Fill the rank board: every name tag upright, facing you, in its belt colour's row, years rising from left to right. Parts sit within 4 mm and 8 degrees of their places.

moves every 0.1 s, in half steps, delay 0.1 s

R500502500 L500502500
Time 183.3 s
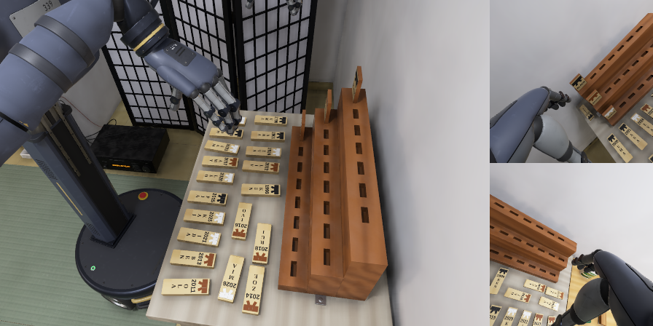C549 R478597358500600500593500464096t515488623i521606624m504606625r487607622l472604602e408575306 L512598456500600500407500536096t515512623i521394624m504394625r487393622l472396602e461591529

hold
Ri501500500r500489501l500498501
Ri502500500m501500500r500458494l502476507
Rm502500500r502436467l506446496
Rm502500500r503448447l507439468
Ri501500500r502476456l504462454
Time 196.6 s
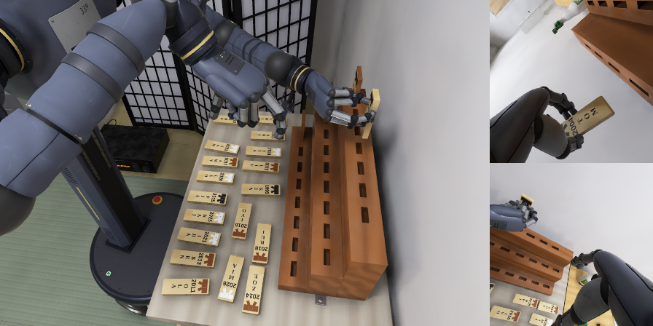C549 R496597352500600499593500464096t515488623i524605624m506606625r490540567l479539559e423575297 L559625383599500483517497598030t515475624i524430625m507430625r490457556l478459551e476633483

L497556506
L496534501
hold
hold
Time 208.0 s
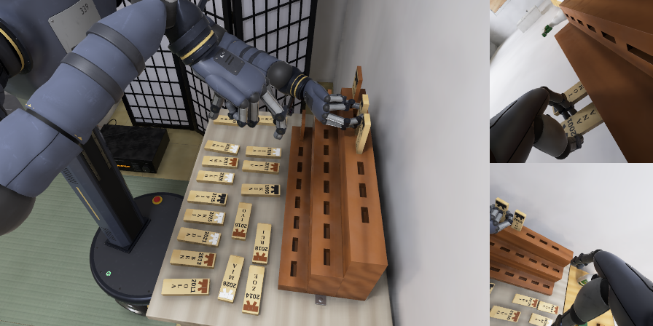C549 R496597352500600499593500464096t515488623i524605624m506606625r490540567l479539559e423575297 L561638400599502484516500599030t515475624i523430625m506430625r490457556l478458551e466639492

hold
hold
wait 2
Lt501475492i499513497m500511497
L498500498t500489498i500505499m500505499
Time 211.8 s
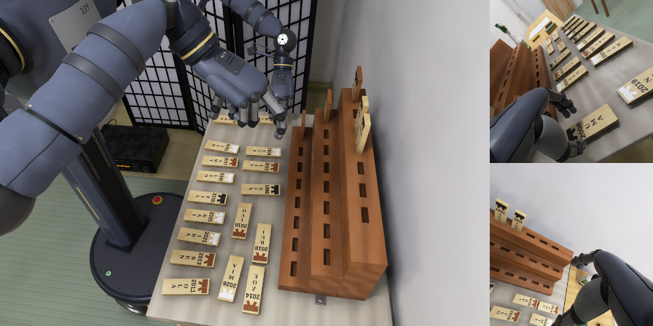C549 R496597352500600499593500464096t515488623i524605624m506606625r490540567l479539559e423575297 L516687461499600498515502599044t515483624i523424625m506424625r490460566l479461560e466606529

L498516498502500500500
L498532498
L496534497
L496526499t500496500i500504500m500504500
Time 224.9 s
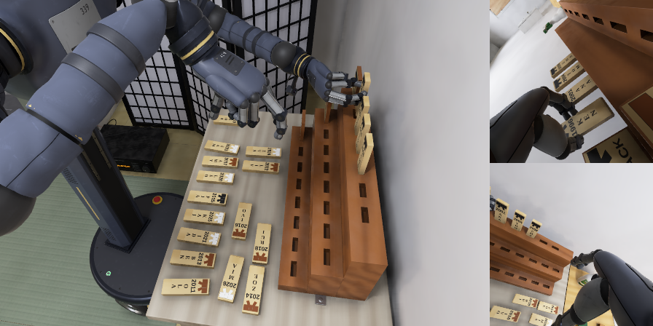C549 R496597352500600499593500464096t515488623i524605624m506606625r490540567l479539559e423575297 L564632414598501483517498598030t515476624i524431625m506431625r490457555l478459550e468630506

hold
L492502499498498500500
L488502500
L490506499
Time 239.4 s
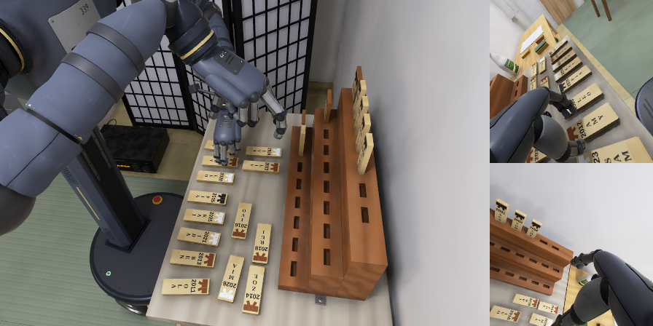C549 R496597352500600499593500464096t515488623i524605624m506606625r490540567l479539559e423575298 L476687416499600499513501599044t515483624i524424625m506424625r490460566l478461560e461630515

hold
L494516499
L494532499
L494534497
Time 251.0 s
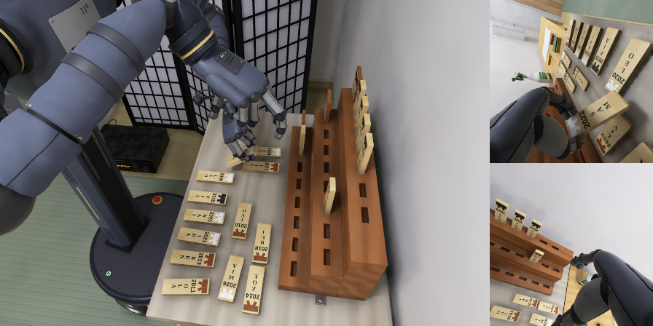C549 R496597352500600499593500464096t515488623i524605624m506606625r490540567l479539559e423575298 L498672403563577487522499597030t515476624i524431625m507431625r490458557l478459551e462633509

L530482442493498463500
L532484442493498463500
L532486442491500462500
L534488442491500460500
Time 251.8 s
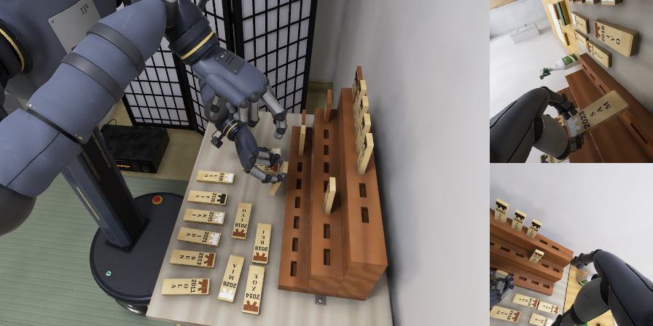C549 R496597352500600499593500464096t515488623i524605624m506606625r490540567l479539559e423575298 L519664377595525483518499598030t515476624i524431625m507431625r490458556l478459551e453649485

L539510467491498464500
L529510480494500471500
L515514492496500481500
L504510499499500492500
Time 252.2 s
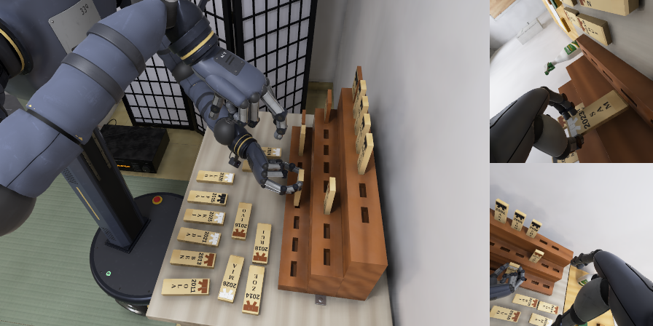C549 R496597352500600499593500464096t515488623i524605624m506606625r490540567l479539559e423575298 L525665373598507483517500599030t515476624i524431625m507431625r490458556l478459551e441656473

L498506500
hold
hold
hold
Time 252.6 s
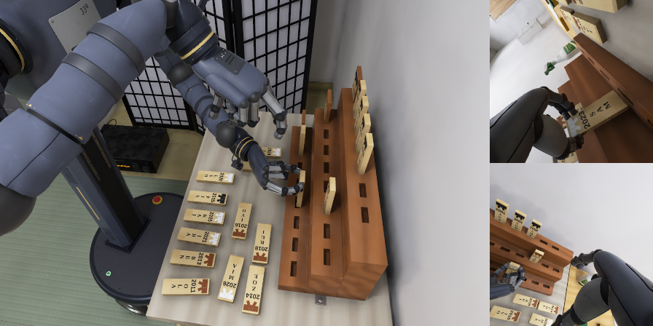C549 R497597352500600499593500464096t515488623i524605624m506606625r490540567l479539559e423575298 L525666373598507483517499599030t515476624i524431625m507431625r490458556l478459551e440656472

L494500499498498498500
L492502501
L492506501
L496510501500498500500
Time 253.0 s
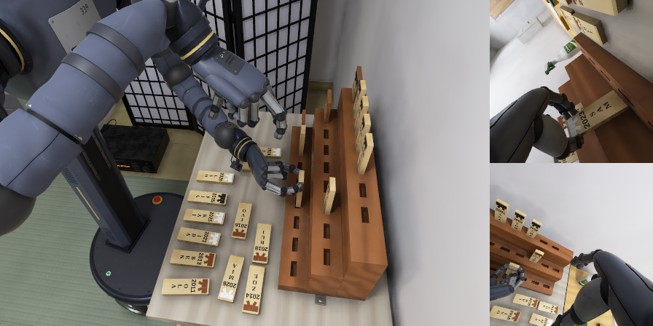C549 R496597352500600499593500464096t515488623i524605624m506606625r490540567l479539559e423575298 L525666373599506484516500599030t515476624i524431625m507431625r490458556l478459551e437657471

L498512500
L498512498
L498512498t502470490i498516496
L494512499
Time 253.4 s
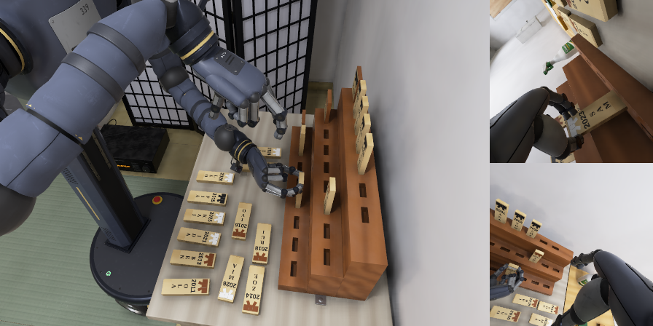C549 R496597352500600499593500464096t515488623i524605624m506606625r490540567l479539559e423575298 L525669373599506485515500599030t515476624i524431625m507431625r490458556l478459551e433658468

L496512499
L498512500
L498512498
L496510499
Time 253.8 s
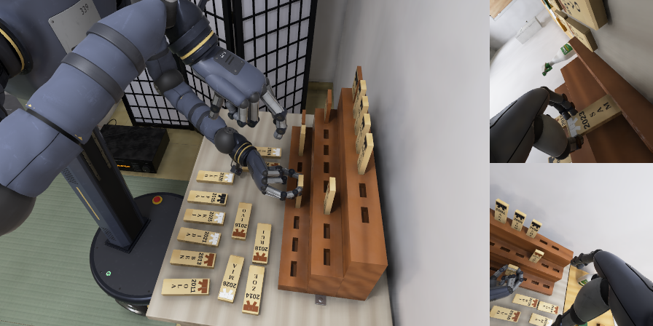C549 R496597352500600499593500464096t515488623i524605624m506606625r490540567l479539559e423575298 L525671373599506485515500599030t515476624i524431625m507431625r490458556l478459551e429659465

hold
L498502500
hold
hold
Lt501481495i499510498m499509497
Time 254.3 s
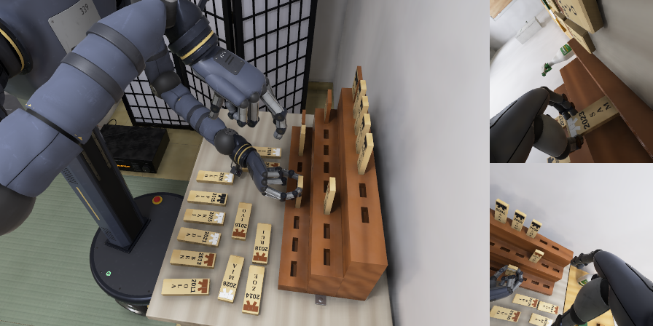C549 R496597352500600499593500464096t515488623i524605624m506606625r490540567l479539559e423575298 L525672373599506485515500599031t514476624i524431626m506430625r490458556l478459551e428659464

Lt500497500i500502500m500502500
L498500500t500501500i500499500m500499500
Lt500502500i500497500m500497500
L496500499t500502500i500496500m500496500
L494498497t500506500i500494500m500494500r500501501l500501501
L491492495499500504500t500505500i500496500m500496500r500503503l501503503e552490535
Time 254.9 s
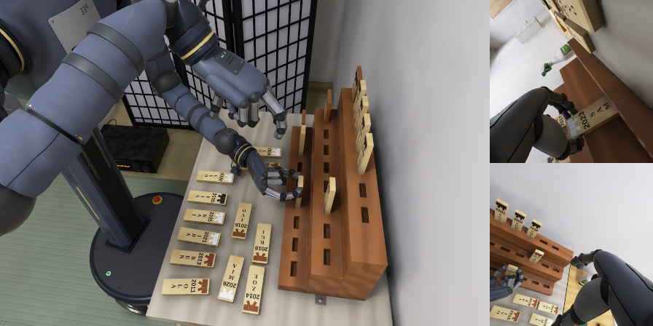C549 R496597352500600499593500464096t515488623i524605624m506606625r490540567l479539559e423575298 L524672374599506485515500599038t514479625i524427626m506427625r490458556l478459551e428659465

L486492502500500512500t501503500r500502506l500501504e592478567
L483498518505500523500l500501503
L478502529506500533500r500500503l500500505
L476502539505500537500r500500502
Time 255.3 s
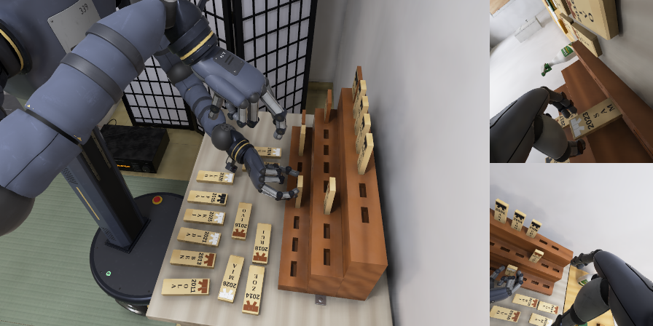C549 R497597352500600499593500464096t515488623i524605624m506606625r490540567l479539559e423575298 L522671376597519485515501599045t515483625i524424626m506424625r490460562l478461555e447653480

L480500544507502537500t500499500r500500502l501500504
L484500546507502537500r500500502
L490502547505500539500r500500502
L493504548505500539500r500500502
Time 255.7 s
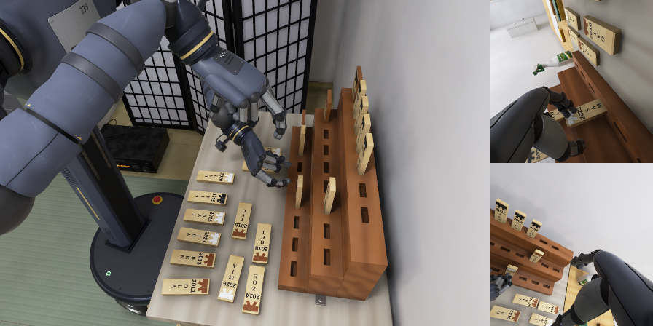C549 R496597352500600499593500464096t515488623i524605624m506606625r490540567l479539559e423575297 L517672386588546486515501599044t515483625i524424626m506424625r490460564l479461559e459643494

L493504548507500539500
L495504548507500537500
L498504546505500537500
L498506546505498539500
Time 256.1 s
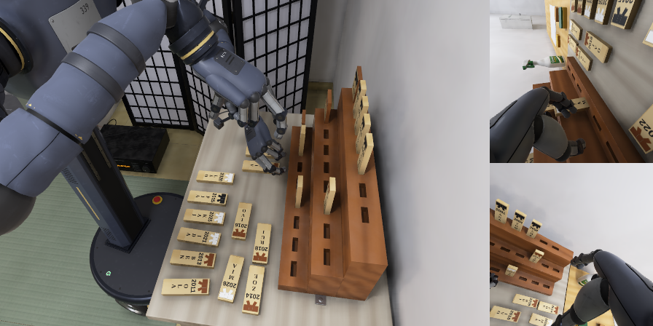C549 R496597352500600499593500464096t515488623i524605624m506606625r490540567l479539559e423575297 L516674397571570489515501599044t515482625i524424626m506424625r490460566l479461559e468632503

L500508546505498539500
L500512546507500537500
L502514547507500537500
L502516547505500539500
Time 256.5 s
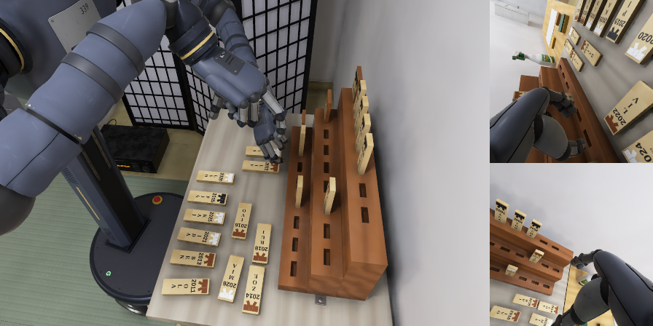C549 R496597352500600499593500464096t515488623i524605624m506606625r490540567l479539559e423575297 L516677408548587492514501599044t515482625i524424626m506424625r490460566l479461559e474620510

L500516544505500539500
L500520542505500537500
L501524540505500537500
L502526533507500537500
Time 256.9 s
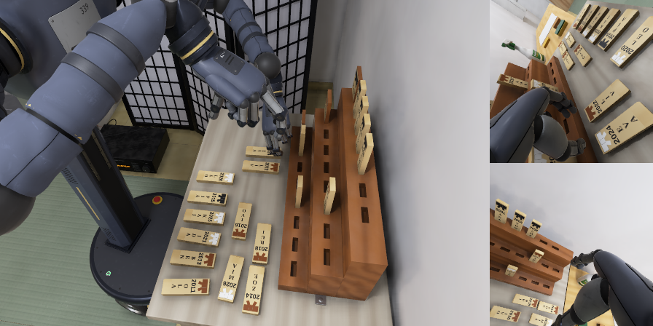C549 R496597352500600499593500464096t515488623i524605624m506606625r490540567l479539559e423575297 L516681419521598495513502599044t515482625i524424626m506424625r490460566l479461559e477614513

L503526523505500537500
L499522510504500529500
L496516501504500519500
L496506497503500510500
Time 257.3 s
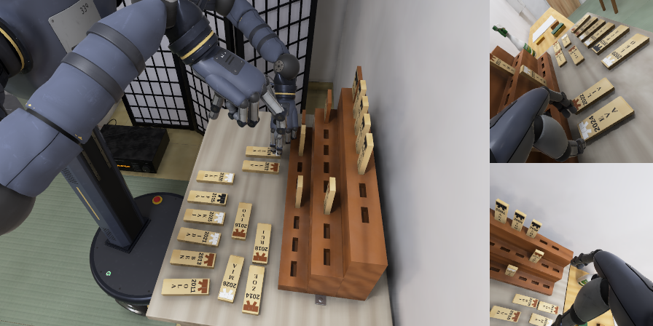C549 R497597352500600499593500464096t515488623i524605624m506606625r490540567l479539559e423575297 L516686424497600498513502599044t515482625i524424626m506424625r490460566l479461559e478616508

L496502499
hold
hold
L496516499
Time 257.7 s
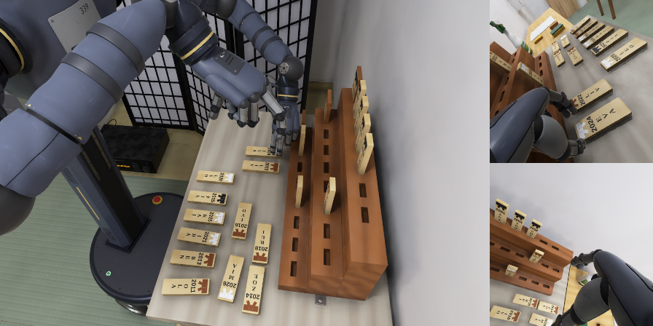C549 R496597352500600499593500464096t515488623i524605624m506606625r490540567l479539559e423575297 L516687424494600499513502599044t515482625i524424626m506424625r490460566l479461559e478616508

L496532499500500498500
L494534499
L496526499t500495500i500505500m500504500
L496518499t500489500i500512500m500512500
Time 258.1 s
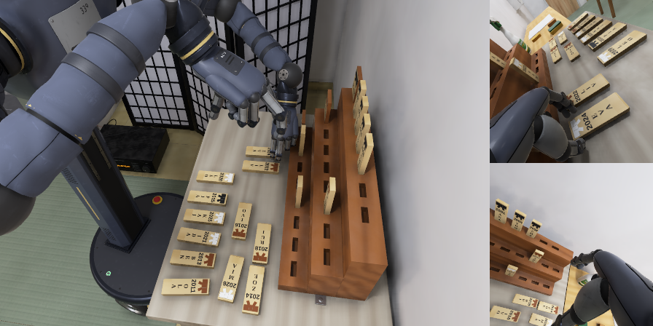C549 R496597352500600499593500464096t515488623i524605624m506606625r490540567l479539559e423575297 L516694424495600499513502599043t515482625i524425626m506424625r490460566l479461559e477619506

L496512497t500492499i500505499m500504499
Lt500500499i500502500m500502500
L496504499t501488497i499506498m500504498r500500499l500500499
Lt502477494i498513497m499511497r500500497l500500497
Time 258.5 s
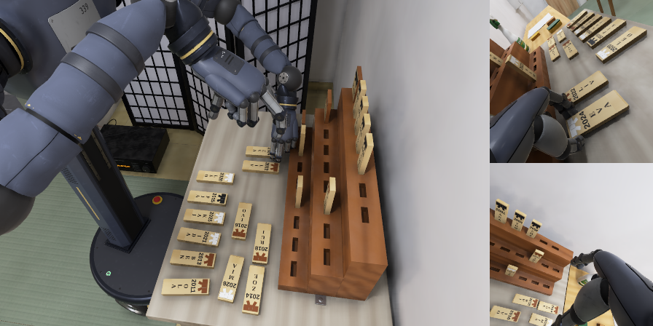C549 R496597352500600499593500464096t515488623i524605624m506606625r490540567l479539559e423575297 L516695423495600499513502599033t515478624i524430626m507429625r490460566l479461559e477620505

Lt503468489i498517495m499515494
L496500499m499514495r500500497
L494494497499500494500r500500497l501499498
L491486495498500486500t503470490l501499498
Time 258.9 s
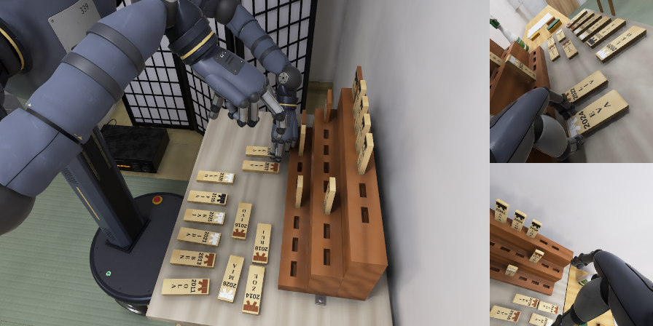C549 R496597352500600499593500464096t515488623i524605624m506606625r490540567l479539559e423575297 L516695423497600499513502599030t515476624i524431625m506431625r490460562l479461556e477619506

L487470488497500475500r500500497l501499498
L485458478496500467500r500499497l500500498
L485454462495500465500
L485454447493500463500r500499498l500500498
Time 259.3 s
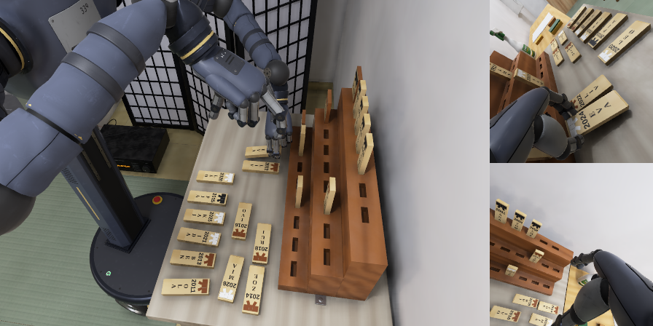C549 R496597352500600499593500464096t515488623i524605624m506606625r490540567l479539559e423575297 L514685417523597495513502599030t515476624i524431625m506431625r490459558l479460553e476616511

L488456442495500463500
L490460440495502463500
L490464438495502463500r500499499l500499499
L492468438495500461500
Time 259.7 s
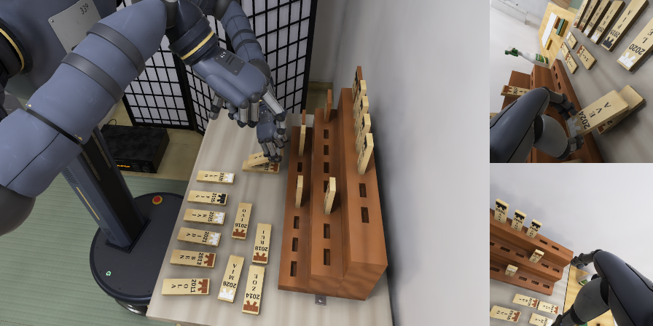C549 R496597352500600499593500464096t515488623i524605624m506606625r490540567l479539559e423575297 L514677406546589492514502599030t515476624i524431625m506431625r490459557l479459552e475621507

L495470437493500461500
L495474435493502461500r499499499l500499499
L497476433495502461500
L497476433495500463500
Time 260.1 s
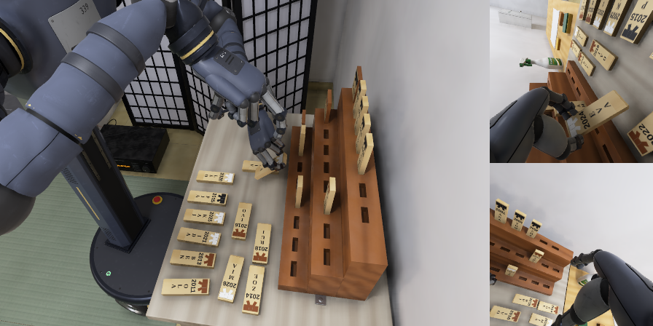C549 R496597352500600499593500464096t515488623i524605624m506606625r490540567l479539559e423575297 L515670391569571488515502599030t515476624i524431625m506431625r490458556l478458551e472631497

L499478433495500463500
L499482433495500461500e485532449
L501486432493502461500
L506488430493502461500
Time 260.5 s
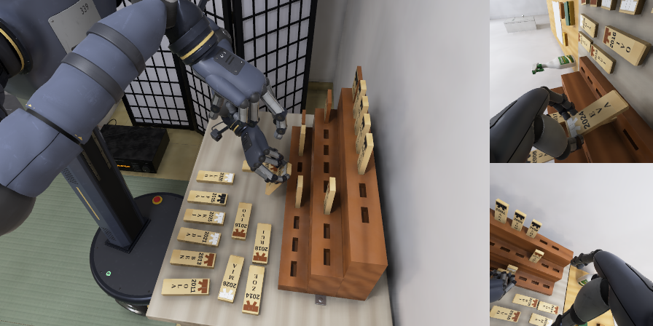C549 R496597352500600499593500464096t515488623i524605624m506606625r490540567l479539559e423575298 L517664376586548486516501599030t515476624i524431625m506431625r490458556l478458551e468640484

L509494431495500461500
L511498433495500461500
L512508441493500463500
L515518452493502463500
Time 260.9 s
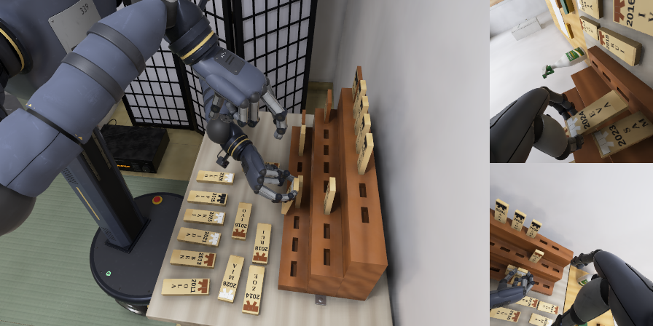C549 R496597352500600499593500464096t515488623i524605624m506606625r490540567l479539559e423575298 L521662362597521485515501599030t515476624i524431625m506431625r490458556l478458551e459648469

L512522471496502471500
L506522489498502482500
L502514498499500490500
hold
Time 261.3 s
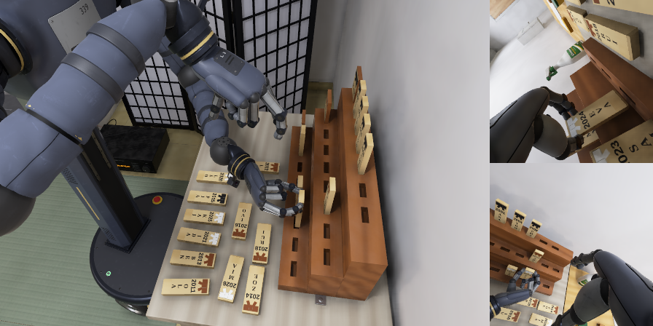C549 R496597352500600499593500464096t515488623i524605624m506606625r490540567l479539559e423575298 L523666358599505484516500599030t515476624i524431625m506431625r490458556l478458551e451652463

hold
hold
L496500499
L492500501502498500500
L490504501
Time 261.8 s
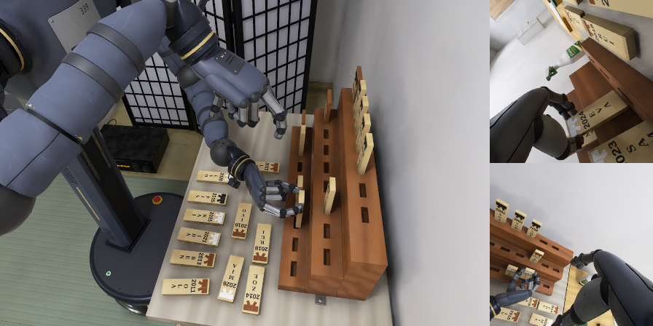C549 R496597352500600499593500464096t515488623i524605624m506606625r490540567l479539559e423575298 L523666358599505484516500599030t515476624i524431625m506431625r490458556l478458551e450652463

L494508499
L496512499
L498512500
L498512500
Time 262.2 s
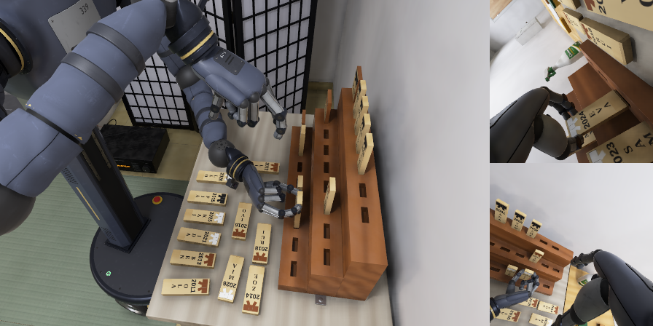C549 R496597352500600499593500464096t515488623i524605624m506606625r490540567l479539559e423575298 L522668358599506485515499599030t515476624i524431625m506431625r490458556l478458551e449652463

L496510497
L496512497
L496512499
L496510499
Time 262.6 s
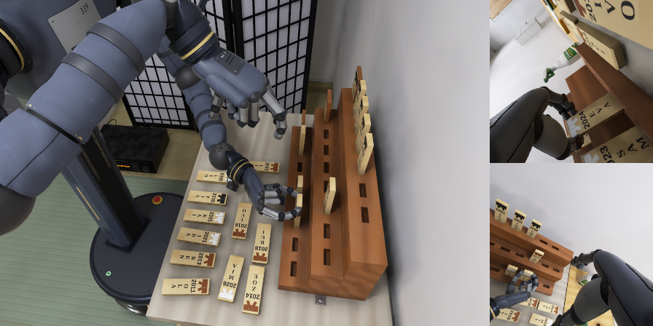C549 R496597352500600499593500464096t515488623i524605624m506606625r490540567l479539559e423575298 L522670358599506485515499599030t515476624i524431625m506431625r490458556l478458551e448652462

L496510499
L498508500
hold
hold
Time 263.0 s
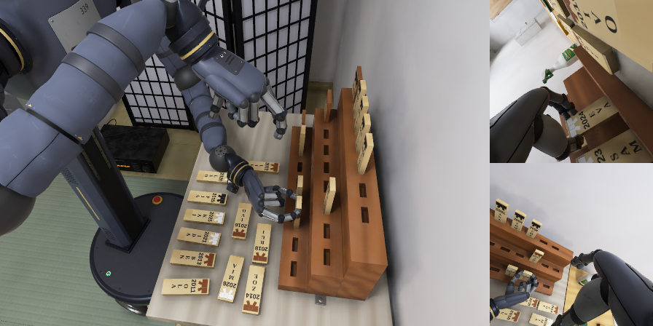C549 R496597352500600499593500464096t515488623i524605624m506606625r490540567l479539559e423575298 L522672358599505485515500599030t515476624i524431625m506431625r490458556l478458551e448652462

hold
Lt501481495i499510497m500508497
L498500500t500497500i500502500m500502500
Lt500501500i500499500m500499500
L496500499t500502500i500497500m500497500
Lt500503500i500496500m500496500
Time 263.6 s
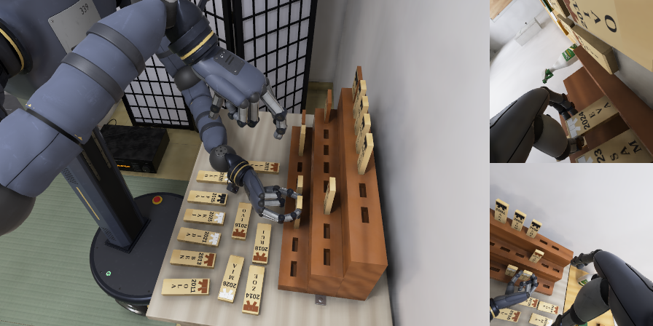C549 R496597352500600499593500464096t515488623i524605624m506606625r490540567l479539559e423575298 L522672358599506485515500599035t514479624i524429625m506429625r490458556l478458551e448653462

L494498499t500505500i500494500m500494500r500501501l500501501
L488496500501498506500i500496500m500496500r500503503l500500503
L483496504502498512500r500502506l500501504
L475494509503500521500t501500500l501502506
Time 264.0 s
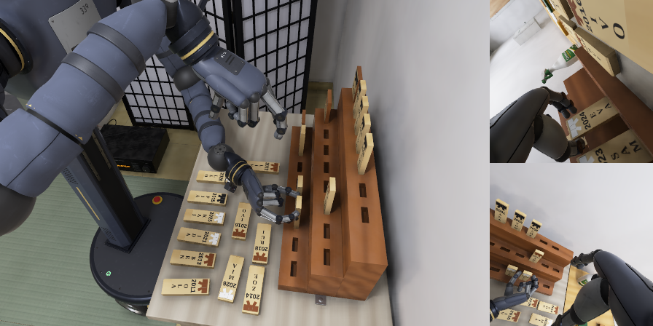C549 R496597352500600499593500464096t515488623i524605624m506606625r490540567l479539559e423575298 L520671359598511486514499599044t514483624i524424625m506424625r490460559l478458554e447653463

L465494517504500531500
L458494525505500535500r500500502l500501502
L455496530505502537500r500500502l500500502
L455500536505502537500
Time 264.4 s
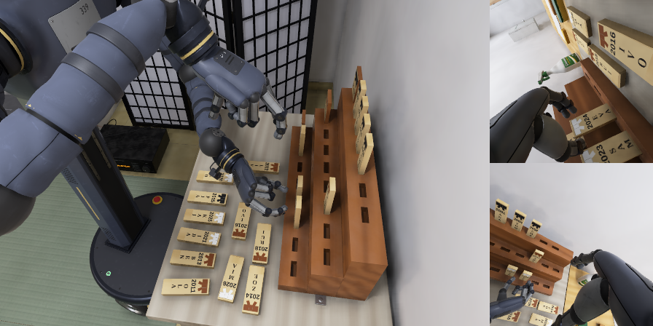C549 R496597352500600499593500464096t515488623i524605624m506606625r490540567l479539559e423575298 L512671364592535486515500599044t515482624i524424625m506424625r490460563l478460558e453651471

L456500538507500537500r500500502
L458502539507500539500r500500502
L458504539507500539500l501501501
L460504539507498537500
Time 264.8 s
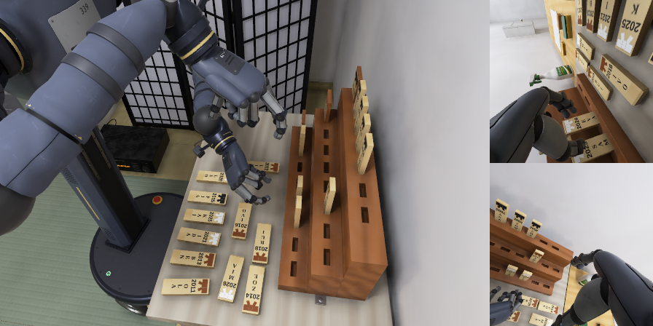C549 R496597352500600499593500464096t515488623i524605624m506606625r490540567l479539559e423575298 L502672373578561487516500599044t515482624i524424625m506424625r490460565l478461559e458647480

L462504539507498537500e531472543
L464506542505500539500e530470545
L466510542505500539500
L468512542507498537500
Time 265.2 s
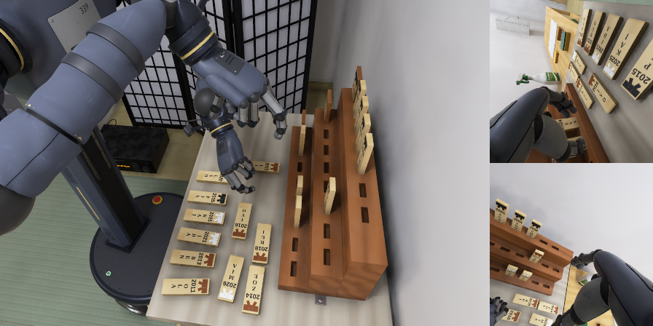C549 R496597352500600499593500464096t515488623i524605624m506606625r490540567l479539559e423575297 L493674382558581490516501599044t515482624i524424625m506424625r490460566l479461560e462643488

L468512542507498537500
L468514540507500539500
L468518540505500539500
L470524540507500537500
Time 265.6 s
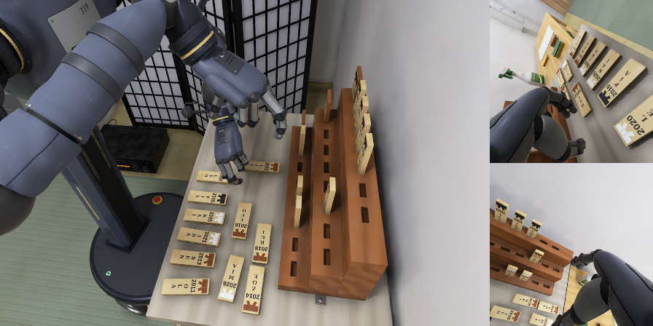C549 R496597352500600499593500464096t515488623i524605624m506606625r490540567l479539559e423575297 L486678392532595494515502599044t515482624i524424625m506424625r490460566l479461560e464639495

L471528536507500537500
L478530529507500537500
L485534520505500535500
L492528511504500529500
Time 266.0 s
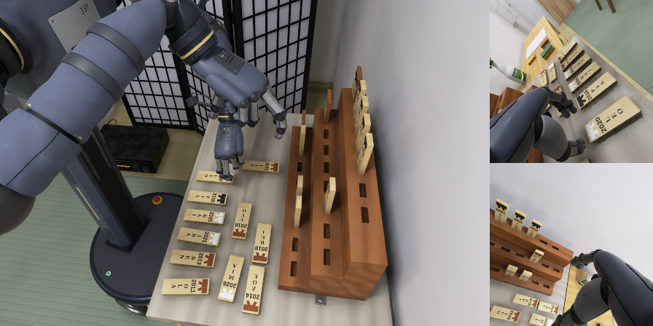C549 R496597352500600499593500464096t515488623i524605624m506606625r490540567l479539559e423575297 L480684399504600498515502599044t515482624i524424625m506424625r490460566l479461560e465637500

L495518503503500521500
L496510499
L496504499502500502500
L496502499
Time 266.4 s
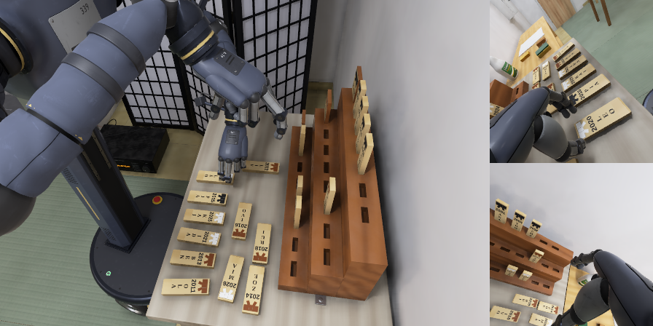C549 R496597352500600499593500464096t515488623i524605624m506606625r490540567l479539559e423575297 L479687400495600499515502599044t515482624i524424625m506424625r490460566l479461560e466636499

hold
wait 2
L496518497
L496534497
L496534499
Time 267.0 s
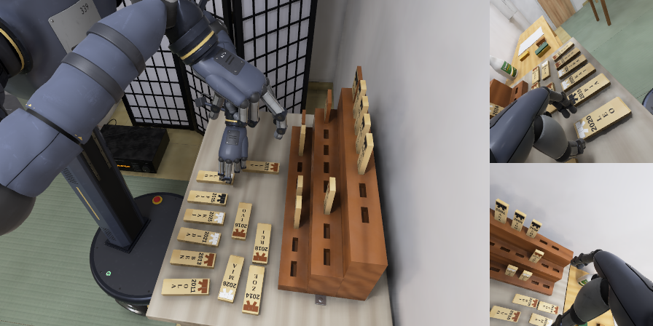C549 R496597352500600499593500464096t515488623i524605624m506606625r490540567l479539559e423575297 L479689400495600499515501599044t515482624i524424625m506424625r490460566l479461560e465637498

L496528499t500496500i500504500m500504500
L496520497t500489500i500511500m500511500
L496514499t500492499i499504499m500503499l500500499
Lt500499500i500502500m500502500
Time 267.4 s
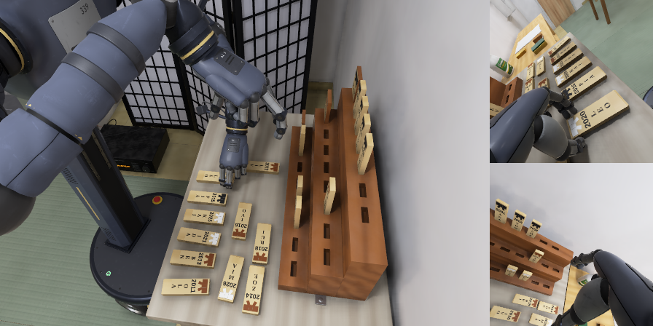C549 R496597352500600499593500464096t515488623i524605624m506606625r490540567l479539559e423575298 L480695400495600499515501599033t515478625i524430626m506430625r490460566l479461560e464639498

Lt500491498i499505499m500504499
Lt502480495i499512498m500511497r500499497l501499498
Lt503469490i498517496m500515495r500500497l501500497
Lr500500497l501499497
L496496499499500494500t503469490m499515495r500500497l501500498
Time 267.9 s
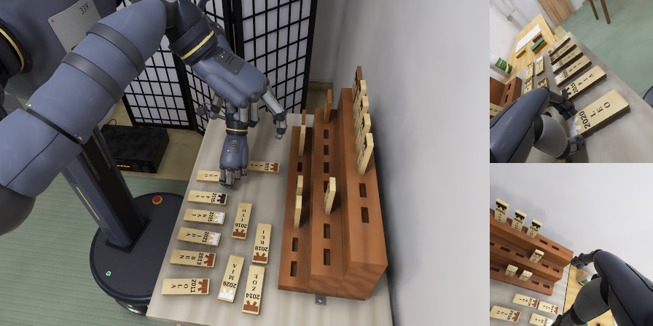C549 R496597352500600499593500464096t515488623i524605624m506606625r490540567l479539559e423575298 L480695400495600499515501599031t515476624i524431625m506431625r490460563l479461557e464639498

L496488499498500486500i498516495l501500498
L500476498495500475500r500500497l500500498
L508466501494500467500
L516462504495500465500t503469489r500499497l500500498
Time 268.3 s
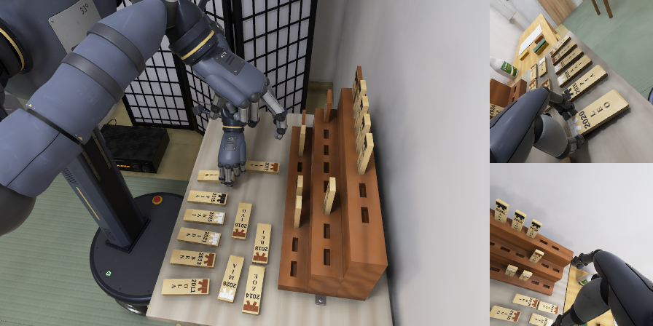C549 R496597352500600499593500464096t515488623i524605624m506606625r490540567l479539559e423575298 L481691400509600497515502599030t515476624i523431625m506431625r490460560l479460554e462638501

L524460503495502463500
L530462502495502463500r500499498l500499498
L534466505495500463500
L536468505495500463500
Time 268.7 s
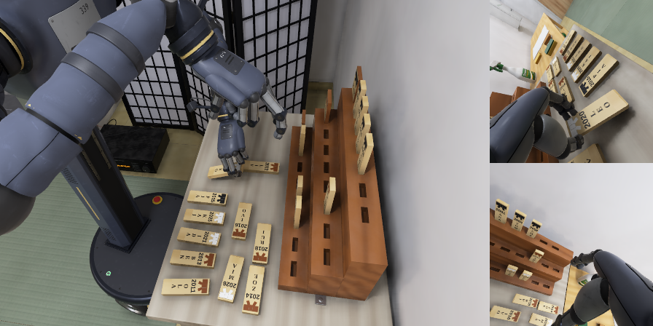C549 R496597352500600499593500464096t515488623i524605624m506606625r490540567l479539559e423575297 L488682401536593493516501599030t515476624i523431625m506431625r490459558l479460552e461637505

L536470505495500463500r500499499l500499499
L538474503493500461500
L540476503493500461500
L540478503495502463500r499499499
